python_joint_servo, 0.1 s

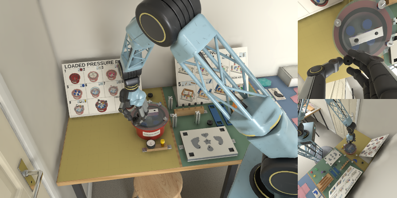R joints -9 40 -29 107 29 40 127, 684 -144 149, -1 0 -100, -96 -28 0, 28, tips 0 -25 176, 30 9 175, 0 27 180, -30 9 175. Torso joints 559. Camera 137 536 974, 43 -64 -64, -85 -53 -4
arm.servo_j([-0.155, 0.705, -0.500, 1.866, 0.501, 0.703, 2.215])
arm.gripper.move(0.028)
arm.move_thumb(0.000, -0.025, 0.176)
arm.move_index(0.030, 0.009, 0.175)
arm.move_middle(0.000, 0.027, 0.180)
arm.move_ring(-0.030, 0.009, 0.175)
torso.move(0.559)

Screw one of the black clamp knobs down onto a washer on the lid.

arm.servo_j([-0.092, 0.664, -0.412, 1.864, 0.389, 0.698, 1.889])
arm.gripper.move(0.032)
arm.move_thumb(0.000, -0.028, 0.176)
arm.move_index(0.030, 0.014, 0.175)
arm.move_middle(0.000, 0.031, 0.179)
arm.move_ring(-0.030, 0.014, 0.175)
